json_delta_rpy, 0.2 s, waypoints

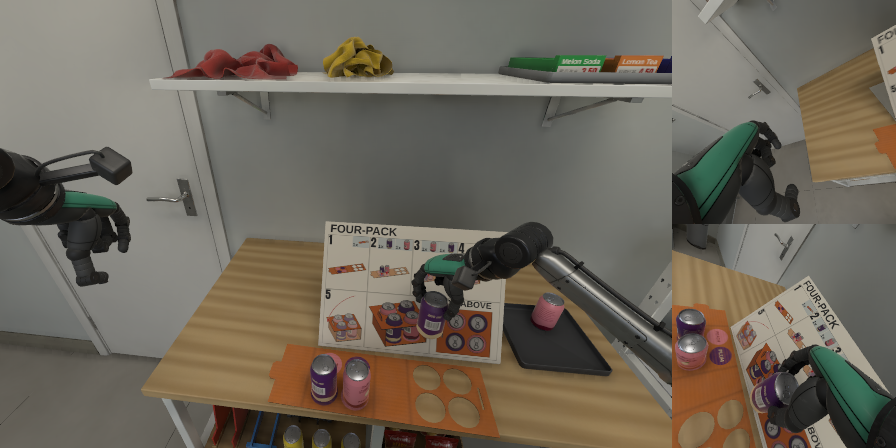R 495 -258 1038, 0 -1 -100, 89 46 0, 46, tips 15 15 124, 23 77 125, 6 77 125, -11 43 56, -22 42 51. L 471 259 1205, -1 1 -100, -100 -9 1, 37, tips 15 -11 112, 15 -82 113, 6 -43 74, -10 -41 66, -21 -39 59. Base. Camera 98 -12 1467, 86 -11 -50, -12 -99 0

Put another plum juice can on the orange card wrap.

{"right": {"position": {"x": 6.0, "y": 135.3, "z": -2.8}, "rotation": {"roll": 0.5, "pitch": 0.0, "yaw": 19.5}, "grip": 0.33, "thumb": {"thumb_x": 1.3, "thumb_y": 20.8, "thumb_z": -4.0}, "index": {"index_x": -1.1, "index_y": -10.5, "index_z": -1.8}, "middle": {"middle_x": -0.1, "middle_y": -10.6, "middle_z": -3.1}, "ring": {"ring_x": -0.2, "ring_y": 0.2, "ring_z": -0.1}, "little": {"little_x": 0.4, "little_y": 0.0, "little_z": -0.1}}, "left": {"position": {"x": -0.1, "y": 0.2, "z": 0.0}, "rotation": {"roll": -0.1, "pitch": -0.1, "yaw": 0.0}, "thumb": {"thumb_x": -0.6, "thumb_y": -0.4, "thumb_z": -0.5}, "index": {"index_x": -0.2, "index_y": -0.3, "index_z": -0.2}, "middle": {"middle_x": 0.0, "middle_y": -0.1, "middle_z": -1.2}, "ring": {"ring_x": 0.0, "ring_y": -0.1, "ring_z": 0.0}, "little": {"little_x": 0.2, "little_y": 0.1, "little_z": 0.0}}, "base": {"forward": -0.2, "left": 0.0, "turn_left": 0.0}}
